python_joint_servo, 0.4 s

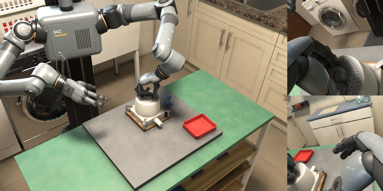R joints 39 49 -28 106 -98 50 -130, 536 22 224, -16 81 -57, 98 20 1, 88, tips 17 -5 124, 28 99 125, 6 99 125, -13 40 67. L joints 94 75 -91 89 144 -86 -97, 526 245 156, 1 0 -100, 57 82 1, 30, tips 16 -25 123, 26 -71 125, 6 -73 125, -13 -41 65. Torso joints 635. Camera 1435 -117 945, -73 27 -63, 35 94 0
right.servo_j([0.688, 0.857, -0.484, 1.846, -1.717, 0.866, -2.269])
right.gripper.move(0.088)
right.move_thumb(0.017, -0.005, 0.124)
right.move_index(0.028, 0.099, 0.125)
right.move_middle(0.006, 0.099, 0.125)
right.move_ring(-0.013, 0.040, 0.067)
left.servo_j([1.643, 1.301, -1.591, 1.561, 2.507, -1.501, -1.696])
left.gripper.move(0.030)
left.move_thumb(0.016, -0.025, 0.123)
left.move_index(0.026, -0.071, 0.125)
left.move_middle(0.006, -0.073, 0.125)
left.move_ring(-0.013, -0.041, 0.065)
torso.move(0.635)

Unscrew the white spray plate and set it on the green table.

right.servo_j([0.690, 0.857, -0.485, 1.844, -1.718, 0.867, -2.269])
right.move_index(0.029, 0.099, 0.125)
left.servo_j([1.742, 1.573, -1.727, 1.892, 2.413, -0.977, -1.022])
left.gripper.move(0.014)
left.move_thumb(0.025, -0.077, 0.093)
left.move_index(0.023, -0.040, 0.112)
left.move_middle(0.006, -0.043, 0.111)
left.move_ring(-0.013, -0.041, 0.061)
